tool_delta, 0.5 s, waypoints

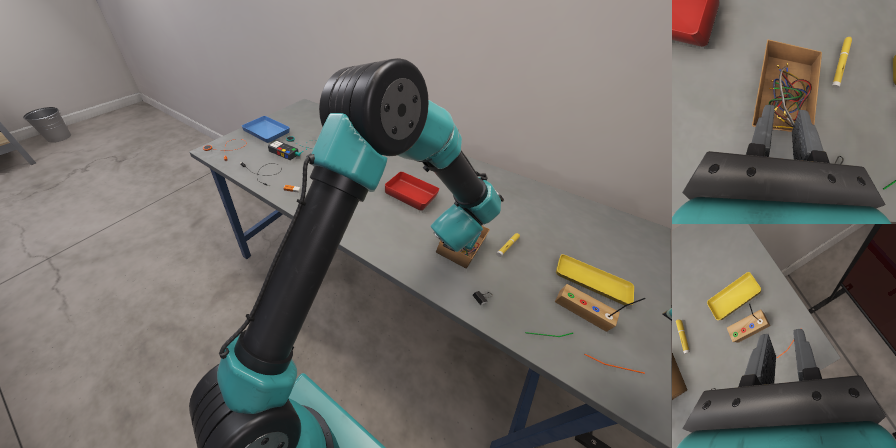R 629 478 216, 63 71 31, 45 -1 -89, 26. L 346 596 540, 44 71 55, 78 0 -63, 26. Camera 1503, 0 72 70, 100 0 0

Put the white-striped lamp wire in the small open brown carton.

R500500500 L500500498500500500500
